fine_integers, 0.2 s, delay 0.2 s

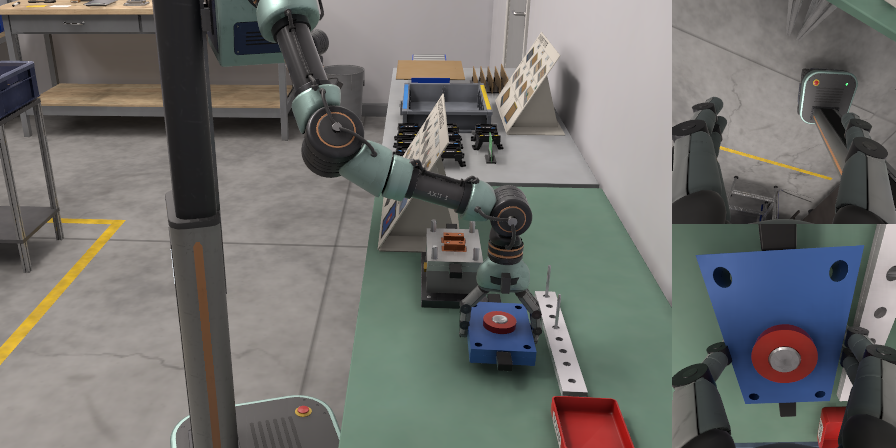R 383 -571 40, 0 1 -100, 94 -33 -1, 103, tips 0 -60 146, 12 60 147, -12 60 147. L 255 367 155, 0 0 -100, 0 -100 0, 126, tips 0 75 145, 12 -74 147, -12 -74 147. Base. Camera -177 -1666 783, 21 89 -40, 97 -24 -2
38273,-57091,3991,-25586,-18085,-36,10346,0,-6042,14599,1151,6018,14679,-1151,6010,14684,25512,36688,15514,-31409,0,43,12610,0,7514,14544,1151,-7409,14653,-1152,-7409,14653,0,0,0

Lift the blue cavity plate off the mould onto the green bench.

38326,-56915,1619,-25661,-18150,8,8903,0,-2594,14504,1152,3078,14682,-1151,3071,14686,25400,36781,15503,-31431,4,42,12610,0,7514,14544,1151,-7409,14653,-1152,-7409,14653,-1,11,3
